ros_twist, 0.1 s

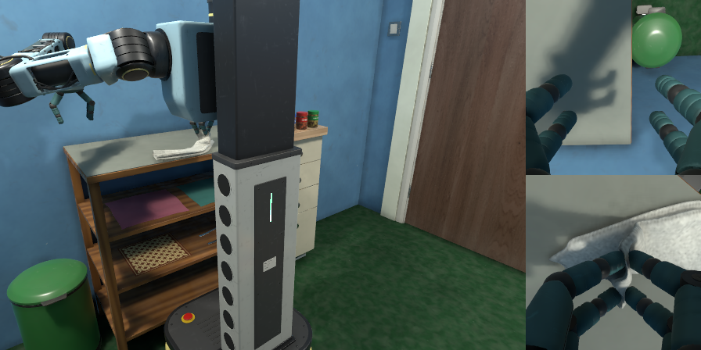R 365 -103 859, 0 2 -100, -52 85 2, 0, tips 19 3 128, 19 18 129, -19 16 129, -19 0 127. L 463 308 940, -1 -3 -100, 7 100 -3, 69, tips 19 43 131, 19 -42 131, -19 -42 131, -19 42 131. Base. Camera -754 505 1147, 73 -59 -35, -62 -78 1

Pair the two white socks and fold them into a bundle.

right_twist: {linear: {x: -0.083, y: 0.078, z: 0.001}, angular: {x: 0.11, y: 0.03, z: 0.67}}
right_gripper: {position: 0.000}
right_thumb: {thumb_x: 0.000, thumb_y: 0.000, thumb_z: 0.000}
right_index: {index_x: 0.000, index_y: 0.000, index_z: 0.000}
right_middle: {middle_x: 0.000, middle_y: 0.000, middle_z: 0.000}
right_ring: {ring_x: 0.000, ring_y: 0.000, ring_z: 0.000}
left_twist: {linear: {x: 0.000, y: 0.000, z: 0.000}, angular: {x: 0.00, y: 0.00, z: 0.00}}
left_gripper: {position: 0.070}
left_thumb: {thumb_x: 0.000, thumb_y: 0.000, thumb_z: 0.000}
left_index: {index_x: 0.000, index_y: 0.000, index_z: 0.000}
left_middle: {middle_x: 0.000, middle_y: 0.000, middle_z: 0.000}
left_ring: {ring_x: 0.000, ring_y: 0.000, ring_z: 0.000}
cmd_vel: {linear: {x: 0.000, y: 0.000}, angular: {z: 0.00}}
